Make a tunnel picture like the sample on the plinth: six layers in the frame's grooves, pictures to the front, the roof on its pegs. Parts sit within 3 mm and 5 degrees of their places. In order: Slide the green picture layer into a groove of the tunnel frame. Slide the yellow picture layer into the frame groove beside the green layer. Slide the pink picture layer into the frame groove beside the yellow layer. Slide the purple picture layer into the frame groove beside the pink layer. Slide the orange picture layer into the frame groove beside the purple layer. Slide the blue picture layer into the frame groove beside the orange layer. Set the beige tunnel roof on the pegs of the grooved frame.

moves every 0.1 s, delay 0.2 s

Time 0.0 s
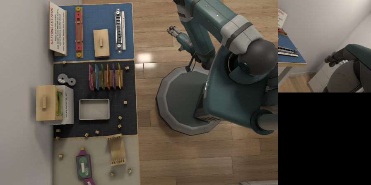C583 R547809353468588535448453571096t515488623i521606624m504606625e542713365

hold
Rm500498500
Ri498500500m500481499
Ri496500500m500456485
Ri495500500m501445462
Rm502458456
Ri498500500m502481468
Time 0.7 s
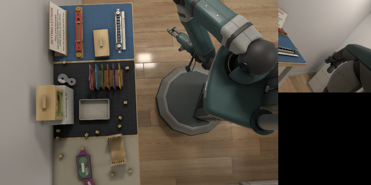C583 R547809353468588535448453571086t515488623i518605624m504573618e542713365

Rm501495486
Rm501499493
Rm500500495
Rm500500497 B500500502
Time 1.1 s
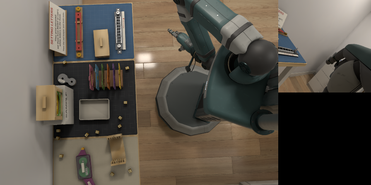C583 R547809353468588535448453571072t515488623i516605624m506543578e542713365

B500500506
B501500512
B502500518
B502500524
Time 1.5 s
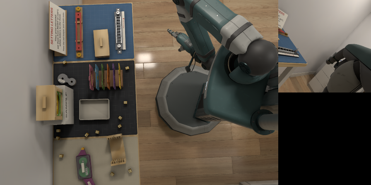C583 R546809352468588535447453571072t515488623i516605624m506543574e542713365

B502500529
B503500535
B504500540
B504500546
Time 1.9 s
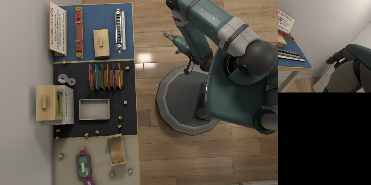C583 R541809348465588532442453567072t515488623i516605624m506543574e536713361

B504500551
R500500499 B504500556
B505500560
B506500564
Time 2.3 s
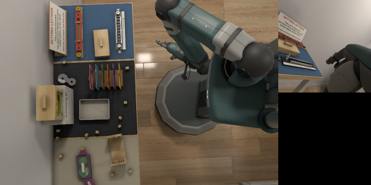C583 R533809338461588527434453558072t515488623i516605624m506543574e527713351

B506500568
B506500572
B506500575
B507501578
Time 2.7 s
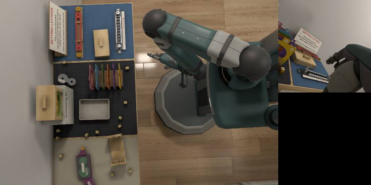C583 R524809324457588519424453544072t515488623i516605624m506543574e516713335

B507501581
B507501584
B507501585
B507501587
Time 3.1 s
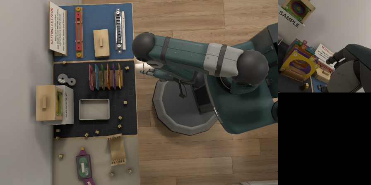C583 R517809304454588508415453526072t515488623i516605624m506543574e506713314

B507501588
B507501589
B508501589
B508501589
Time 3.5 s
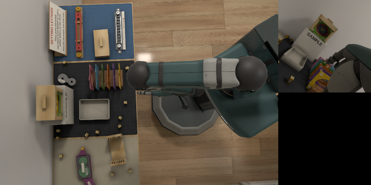C583 R515809281453588496412453503072t515488623i516605624m506543574e502713288

R500500499 B507501588
B507501587
R500500500500500500500 B507501586
R500500500 B507501584
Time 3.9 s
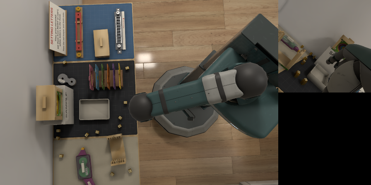C583 R518809258456588484414453480072t515488623i516605624m506543574e504713262

B507501582
B507501579
B506501577
B506501574
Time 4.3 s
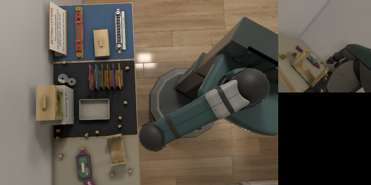C583 R527809238461588474421453460072t515488623i516605624m506543574e513713238

B506501570
B505501566
B505501562
B505501558
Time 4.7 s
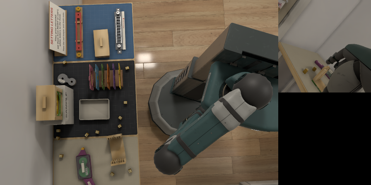C583 R539809222467588466432453444072t515488623i516605624m506543574e525713219

B504501553
B503501548
B503501543
B503501538
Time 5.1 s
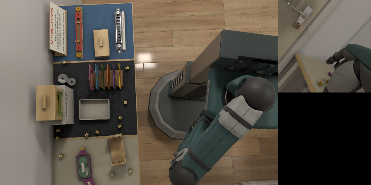C583 R550809212473588461442453433072t515488623i516605624m506543574e538713206

B503501533
B502501527
B501501521
R499499501 B501501515
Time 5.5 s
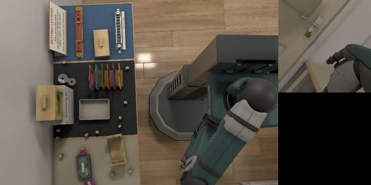C583 R558809207478588458449453428072t515488623i516605624m506543574e547713199

B501501510
B500501504
B494501500
B486501500
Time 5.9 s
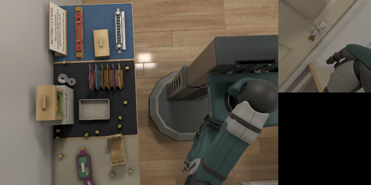C583 R561809205479588458452453426072t515488623i516605624m506543574e551713196

B475500502
B466500506
B458500507
R500500501 B451500507
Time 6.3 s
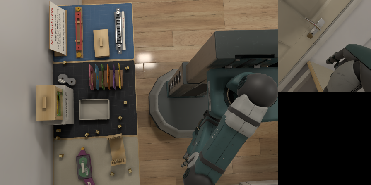C583 R560809213479588458451453426072t515488623i516605624m506543574e550713202

B444499507
B437499507
B433499506
B430499504
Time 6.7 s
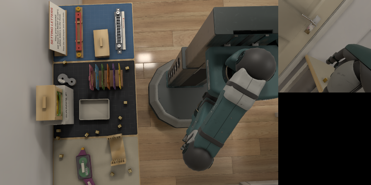C583 R560809234479588458452453426072t515488623i516605624m506543574e549713222

B429498504
B429498503
B430499501
B432499499
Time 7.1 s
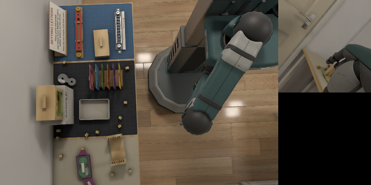C583 R559809263479588458452453426072t515488623i516605624m506543574e549713251

B436499499
B442499499
B448499498
B455499499
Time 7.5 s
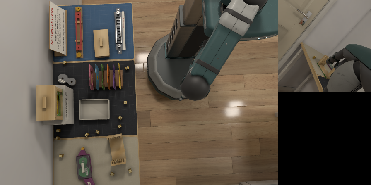C583 R558809292479588458452453426072t515488623i516605624m506543574e548713279

B463499498
B472499498
B482499498
B492499498
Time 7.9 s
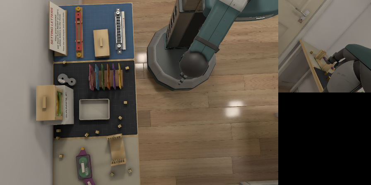C583 R558809310479588457452453426072t515488623i516605624m506543574e548713299

hold
hold
hold
hold
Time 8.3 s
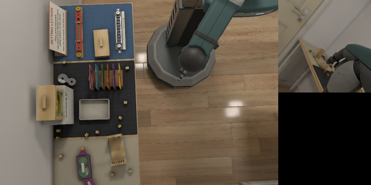C583 R557809313479588458452453426072t515488623i516605624m506543574e547713304

R491498500499504498500t500503501i499497501 B500500500
R480495498498508497500t500512501i499489501
R468492496498513495500i500489501
R460491496497515494500t500513500i500487500
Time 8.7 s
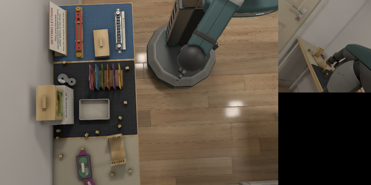C583 R555808312479588458448453428070t515489623i515604624m506543574e546712304

R457490497496516494500t500511500i500488500
R456490497496515494500t500513500i500487500
R455489496496515494500t500514500i500487500
R455489497495514494500t500512500i500488500
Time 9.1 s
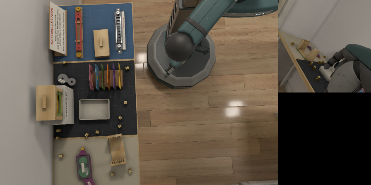C583 R539805311478588458431455443045t515505624i515586625m506543574e534702311

R456490497495513494500t500510500i500488500
R455490497495512494500t500509500i500488500
R455489497495512494500t500509500i500489500
R455489498495511495500t500510500i500495500
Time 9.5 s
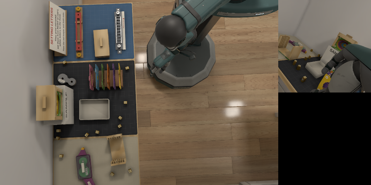C583 R520800308477587456417459461023t515520624i515571625m506543574e525689319

R456490498495511495500t500503500
R456490498494510495500t500503499i501494499m500500499
R455489497494510495500t500504500i500497500m500501500
R455489497494509495500t500504499i500496499m500500499
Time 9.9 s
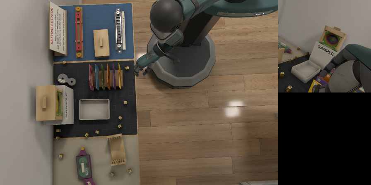C583 R501796307477585453409464478011t515528625i515564625m506543574e521678327

R457490498495509496500t500503500i500501500m500500501
R460491499495508496500t500503499i500497499m500499500
R468492499496506497500t500498501i500502501
R479495499497504498500t500503499i500497499m500500499
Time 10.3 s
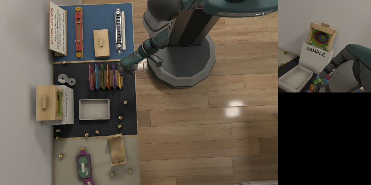C583 R483792305477583449405469494005t515532624i516560625m506544574e518671334

R489497500t500508498i501492498m500500497
R496499501t500500501i500502500m500501500
R500500501500500500500m500500501
Ri499506502
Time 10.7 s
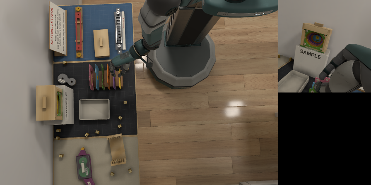C583 R475790304476582447404472500000t515536623i516555624m506543572e518669336

R499501500t500498500
R495505499499502498500
R490509498497503496500
R485513497496504495500
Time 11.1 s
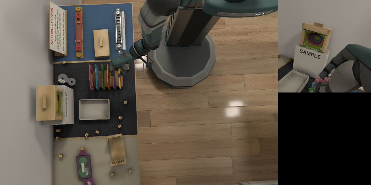C583 R475790304476582447404472500006t515532625i516562626m506543574e518669337

R482517497496505493500
R481519497496506493500
R481519497495506493500
R480518497495506493500
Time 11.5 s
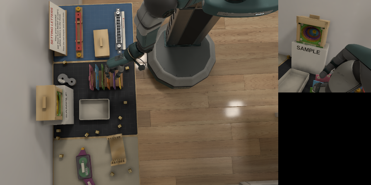C583 R469796303480581444402481508006t515532624i515561626m506543574e516673337

R480518498496506493500
R481518498496506493500
R482517497496506494500
R485514498496505495500
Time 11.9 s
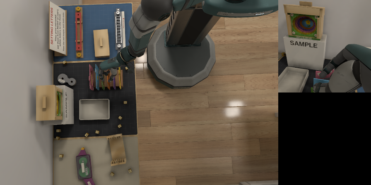C583 R461804301483579441402492518006t515532624i515561626m506543574e514680338

R489510500498504496500
R494504501499502498500
R498501501
hold
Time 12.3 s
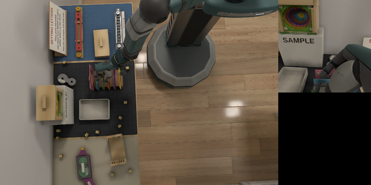C583 R455810300485577438403500524006t515532624i515561626m506543574e513686338

hold
R499508500t500506500i501494500
R498516500
R499519499i501494500
R500517500t500505500i501494500
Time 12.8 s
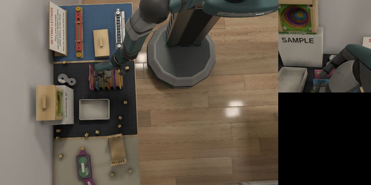C583 R455811300484577438403500524004t515533624i516561626m506543574e513688338

R500511501t500504500i501494500
Rt500505500i500496499
Rt500502499i500496499
R500500500t501508497i501493498m500500498
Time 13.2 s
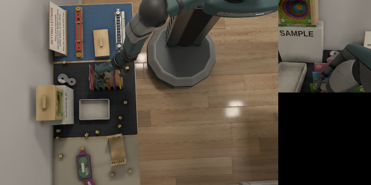C583 R455818300484577438403500524000t515539625i517554626m506543574e512694338

Rt501514495i502489496m500500497
R500498500t501515494i502488495m500500497
R500491500i502486495m500500497
R500481500t502514495m500500497
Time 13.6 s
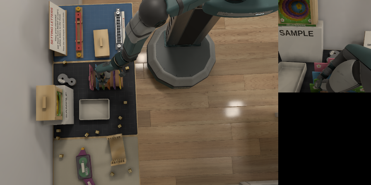C583 R455818300484577438403500524000t515540624i517551626m506543572e512695338

R501468500m500500497
R500457500m500500497
R500452500
R501451499m500500497
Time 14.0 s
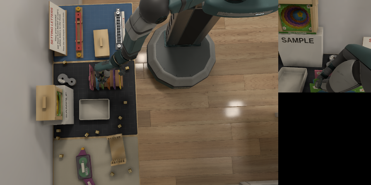C583 R455808300484577438403500524000t515540624i517551626m506544568e513687338

R504452494500498500500
R509456487501497500500m500500497
R518472475501494500500
R526489463501491499500
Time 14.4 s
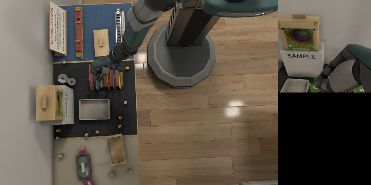C583 R455787299485577438403499523000t515540624i517551626m506544565e516668340

R531501456501490499500m500501499
R531504455501489499500
R531505457501489500500
R529505460501490500500
